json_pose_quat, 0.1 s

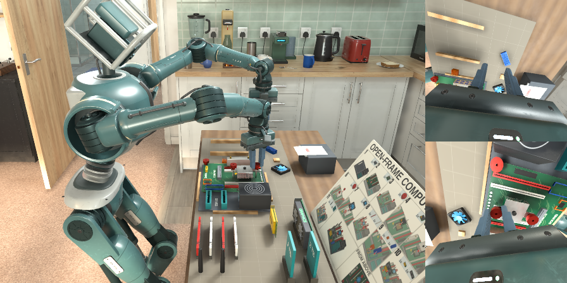R 512 7 90, 1 1 -100, -90 -44 -2, 24. L 554 268 167, 1 0 -100, 100 0 1, 38. Base. Camera 376 -1080 683, -2 91 -42, 100 2 0
{"right": {"position": [0.512, 0.007, 0.090], "rotation": [0.008, -0.849, 0.528, -0.003], "gripper": 0.024}, "left": {"position": [0.554, 0.268, 0.167], "rotation": [0.003, 0.706, 0.708, 0.005], "gripper": 0.038}, "base": [0.000, 0.000, 0.000]}

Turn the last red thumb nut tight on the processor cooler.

{"right": {"position": [0.512, 0.007, 0.091], "rotation": [0.007, -0.725, 0.689, -0.005], "gripper": 0.018}}
